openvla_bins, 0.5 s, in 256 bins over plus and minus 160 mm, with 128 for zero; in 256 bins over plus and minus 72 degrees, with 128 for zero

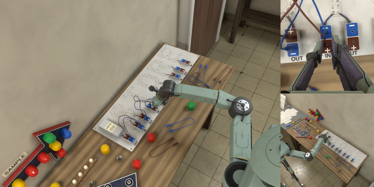R 86 66 1513, -24 37 90, 63 -64 44, 17. Base. Camera 2102, -8 -62 -78

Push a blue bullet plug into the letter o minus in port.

139 96 59 117 145 154 46 128 128 128
